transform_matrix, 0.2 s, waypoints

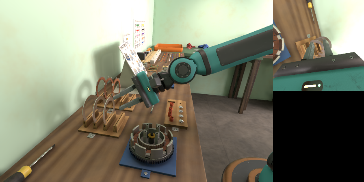R 754 312 125, 79 40 -46, 50 0 86, 30. Camera 532 744 371, 32 -86 -39, -93 -36 1
matrix: -0.344 0.502 0.794 0.754 0.917 -0.001 0.398 0.312 0.200 0.865 -0.460 0.125; gripper: 0.030

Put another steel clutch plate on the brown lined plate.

matrix: -0.264 0.207 0.942 0.775 0.959 -0.045 0.279 0.291 0.100 0.977 -0.186 0.124
